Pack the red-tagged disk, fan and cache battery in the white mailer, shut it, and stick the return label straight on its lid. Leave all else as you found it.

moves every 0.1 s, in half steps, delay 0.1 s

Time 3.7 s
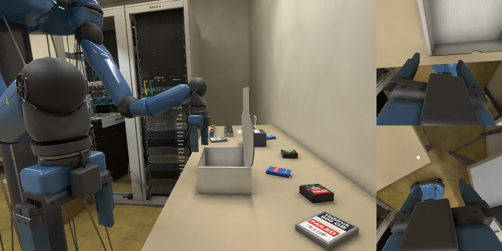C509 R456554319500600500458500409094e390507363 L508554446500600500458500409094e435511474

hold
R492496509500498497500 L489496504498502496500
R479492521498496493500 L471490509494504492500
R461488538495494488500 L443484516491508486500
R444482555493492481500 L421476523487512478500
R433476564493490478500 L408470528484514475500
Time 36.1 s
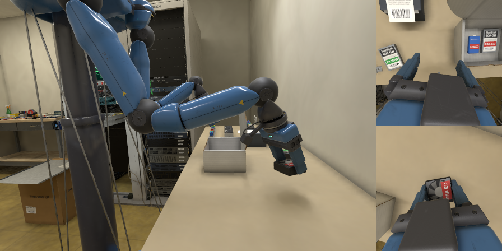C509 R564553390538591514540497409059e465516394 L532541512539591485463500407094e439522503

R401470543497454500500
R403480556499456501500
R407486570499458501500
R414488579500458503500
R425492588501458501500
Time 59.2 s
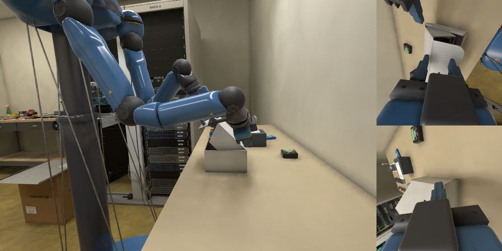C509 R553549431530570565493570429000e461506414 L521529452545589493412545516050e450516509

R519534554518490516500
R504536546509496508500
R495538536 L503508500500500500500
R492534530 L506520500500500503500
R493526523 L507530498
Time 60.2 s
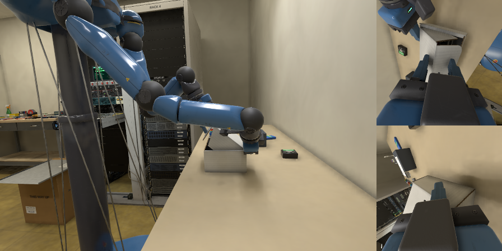C509 R556560446519564574490576436000e469500417 L522538452542591493411542516048e449517511

L503536500502500510497
L499536501504500522500
L495534503506500529511
L488532505508498534500
L483532504506498532516
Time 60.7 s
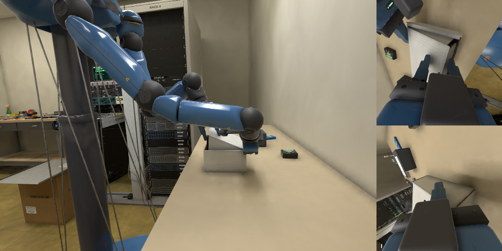C509 R556560446519564574490576436000e469501417 L521547452526597496405526517046e454515508

L482532505504500525500
L485530505502500515500
L490530502501500508500
L494526500502500504500
hold
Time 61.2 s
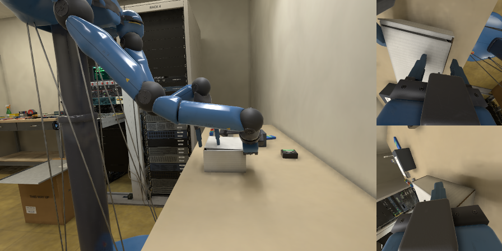C509 R556560446519564574489576436000e469501417 L518555453509600498402509517062e456514508

hold
hold
R503482484 L500478500
R506462466 L503454505500500500476
R507446456497494497500 L518448531497500492500
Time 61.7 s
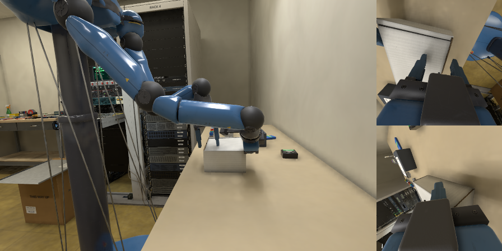C509 R557556442519564574489576436000e469500415 L518551453509600499402509517062e457513507

R504442456491486495500 L531460565495500482500
R497454482481474488500 L544478589493500475500
R489476509475462483500 L550492603491502471500
R484486524471458482500 L552496607491502468500
R484488524469458481500 L552494607492500469500
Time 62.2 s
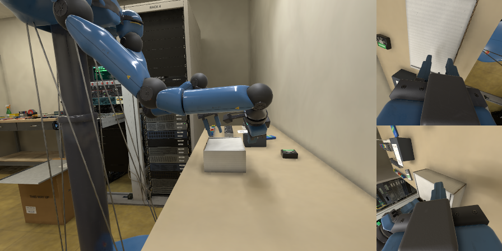C509 R555546439509576565517563424000e472498416 L530545477532594491407533516038e448519522

R483490522471458482500 L551494606494500468500
R484490521471458482500 L550496603494500468500
R486490519471456482500 L550500603495498466500
R487488521471456482500 L551504606495498466500
R489488522471458482500 L548508606497498468500
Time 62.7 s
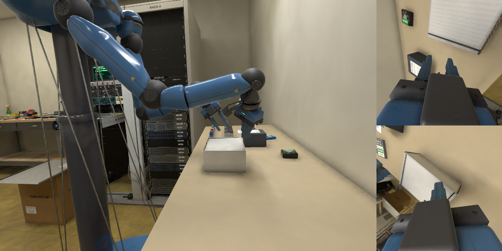C509 R551543444502590543557534426000e471500424 L543545506558580486421560513038e436522533

R489488522469458484500 L546510608498498466500
R488486519469458484500 L546512608499496465500
R488486519471458482500 L546516602498496466500
R488486519471458482500 L543518572498496475500
R490484520471458482500 L539520540499496486500
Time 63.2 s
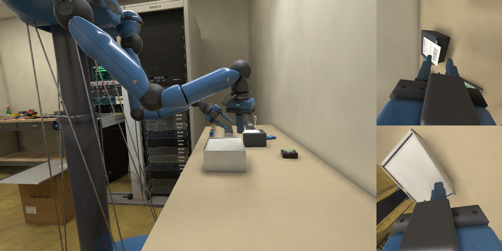C509 R548540450506598517586503450000e468503433 L556548532579560487441580510038e430522535

R493484520471458482500 L524514516501498493500
R491486519472460483500 L507504504
R494486516477468487500
R494490510484478491500
R498494506491488495500
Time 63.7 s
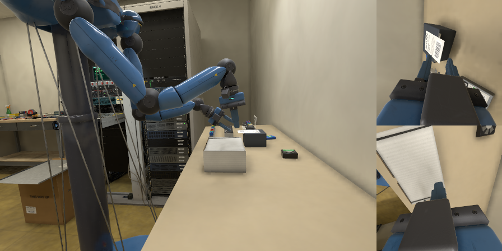C509 R546536455518598497597482482000e463506440 L559550535581557487444582510038e432522535

R500498503
hold
hold
L512506495497500500500
L525512493
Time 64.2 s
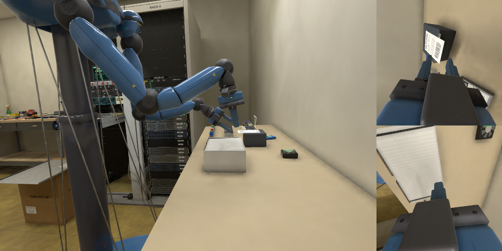C509 R546536455519598496597481484000e462506440 L560550534581557487444582509038e433522535

L534516492
L536518492500502500500
L531520492
L527518494
L514510496
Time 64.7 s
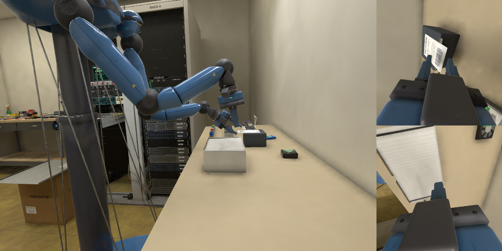C509 R546536455519598496597481484000e462506440 L569556532581557486443582509038e441522535

hold
hold
hold
L500500500500500500462
hold
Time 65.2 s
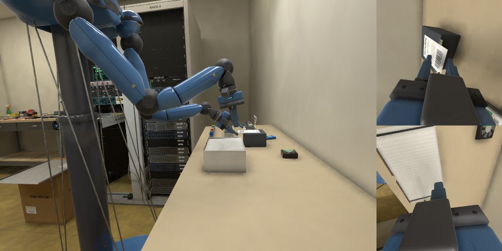C509 R546536455519598496597481484000e462506440 L569556532581557486444582509038e442521535

hold
hold
hold
hold
L497518500
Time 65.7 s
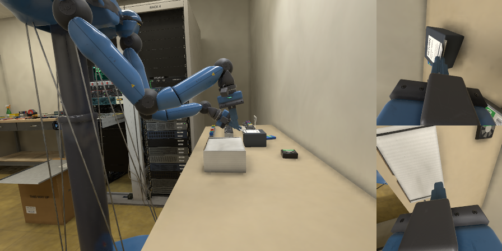C509 R546536455519598496597481484000e462506440 L569553532583555486446584509000e442521536

L494502500
L493484502
L489458504
L484436500
L477430490
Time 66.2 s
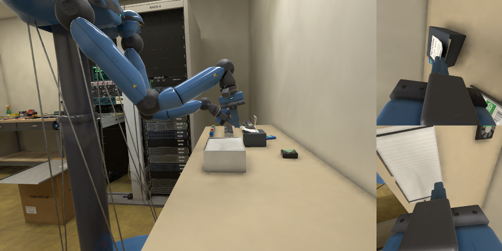C509 R547536455519598496597481484000e462506440 L568546532581557486444582509000e441522535

L472434475499500499500
L464460447498500493500
L455486421498500490500
L447498408498500490500
L444496406499500489500
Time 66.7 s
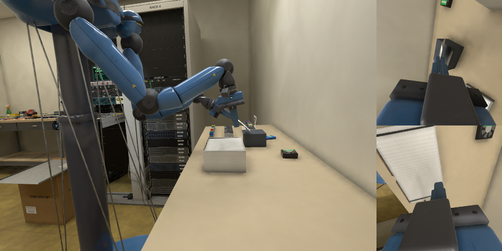C509 R546536455518598496597481484000e462506440 L557536516584552486448585508000e430522534

L442498406499500489500
L439504409496500489500
L439508412496502489500
R500500500 L441510413498502490500
L441510413498502490500
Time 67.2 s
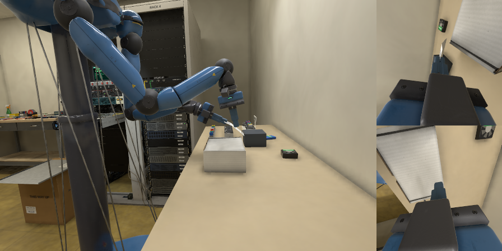C509 R546536455519598496597481484000e462506440 L540537491589543485458590507000e419522540

L442506412498502487500
L452496407498500487500
L464486407496500489500
L478482425498500490500
L488482447498500493500
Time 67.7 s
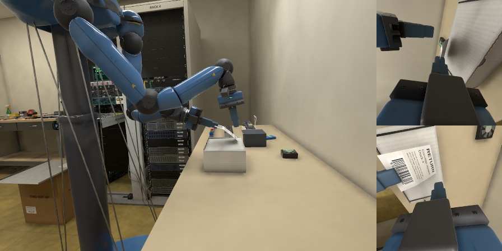C509 R546536455519598496597481484000e462506440 L528536467593533484468595506000e424522539

L494488473
L498496493499502499500
hold
hold
hold
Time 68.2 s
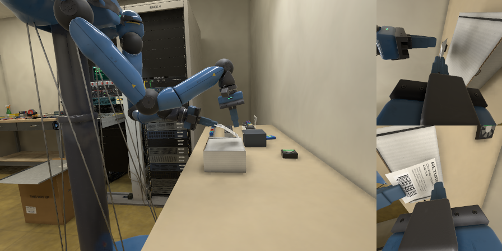C509 R546536455519598496597481484000e462506440 L528534464594531483470595505000e426522538

hold
R498516506502502504500 L500510500
R495532514504502511500 L499520501
R493540520504502514500 L497532503
R494542522502502515500 L496538502
R493542520502502515500 L493540502
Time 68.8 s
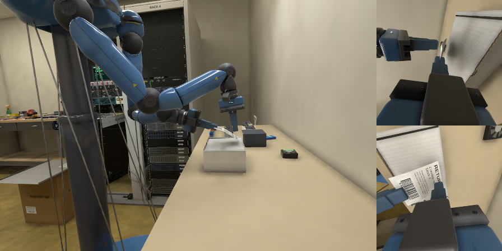C509 R545543458510599498598489482000e464504441 L527540464594531483470595505000e425522538

R494538516504500514500 L490538502
R496534510 L490532502
R497530503 L492524501
R497526500 L497514500
R499520499
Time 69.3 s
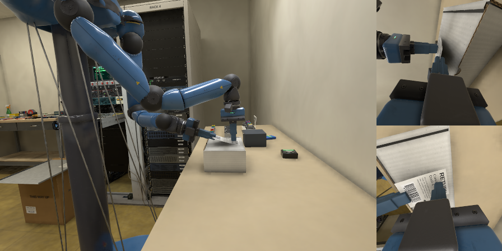C509 R544553461502600500598498482000e466503442 L525548464594531483470595505000e425522539

R500510500
hold
hold
L500500500500500500513
hold
hold
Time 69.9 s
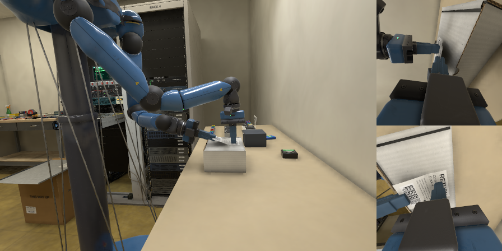C509 R544554461503600500598497482000e466503442 L526549464594531483470595505003e425522539

hold
L493500502
L478498504500500503500
L465496506502502507500
L458494508501502508500
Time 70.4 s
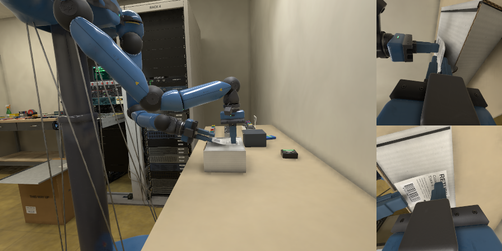C509 R544554461503600500598497482000e466503442 L522548465593532483468595505013e423522542

R500500500 L454488510501500511540
R494490500 L453478514502500515540
R478484504 L459468528504500517540
R451490510 L469466547504500514540
R448504510 L478464564502500510540
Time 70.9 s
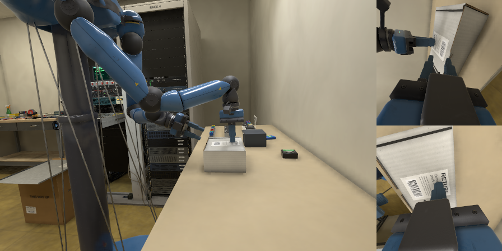C509 R541552462503600500598497482000e461506442 L510543470588544483456590507045e419521551

R469516505 L484464569502500507540
R490518502 L490468566500498506531
L494476556502498504500
L497484537500500503500
hold
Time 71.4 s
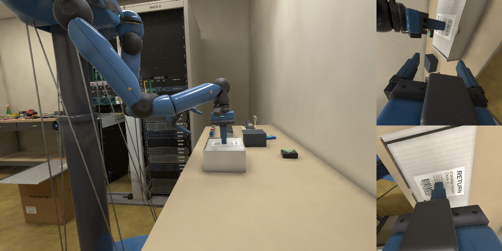C509 R535555463503600500598497482000e457509441 L506534487585550484451587508094e409517560

L503498503
hold
R500498500
R496486502
R479482506
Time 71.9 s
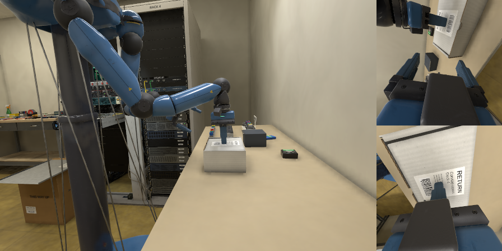C509 R534553463503600500598497482000e457509441 L507534488585550484451587508094e408517560

R451490510
R447504509
R469518505
R492520501
R500512500
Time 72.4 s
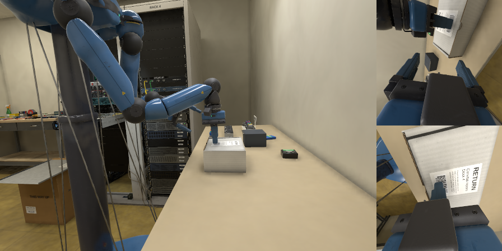C509 R525555465503600500598497482000e449513441 L506534488585550484451587508094e408517560

hold
hold
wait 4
L503502500
hold
hold
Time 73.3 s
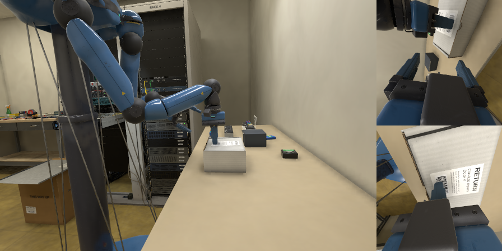C509 R525555465503600500598497482000e449513441 L507534488585550484451587508094e408517560

hold
R503484500500500494500
R503460497498500487540
R496438486497500479540
R487428472495500472540
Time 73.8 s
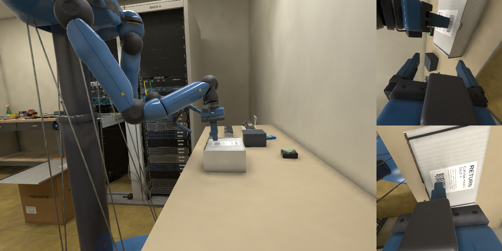C509 R525547463512599498598488482000e446515440 L507534488585550484451587508094e408517560

R482428463494502468540
R482432457494502468540
R485442460493500472540
R489456467494500476540 L501500501
R495476482498500487540
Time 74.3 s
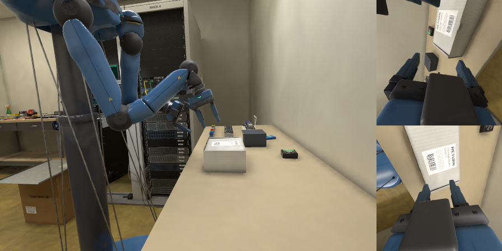C509 R521530453539592493590461483065e434519436 L507534488585550484451587508094e408517560

R500492494498500496529
hold
hold
hold
hold
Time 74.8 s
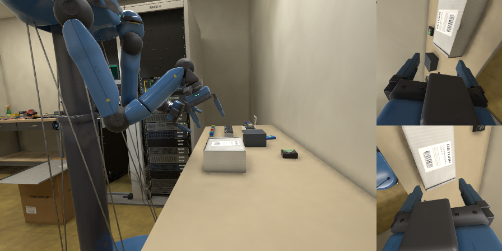C509 R521529453540591493590459483094e434519436 L507534488585550484451587508094e408517560

hold
hold
hold
hold
hold
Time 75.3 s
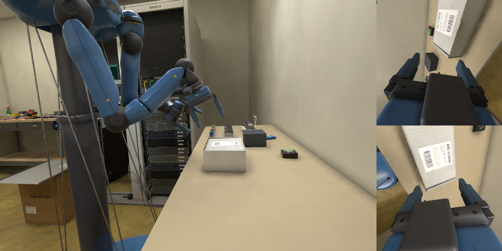C509 R521529453540591493590459483094e434519436 L507534488585550484451587508094e408517560

done
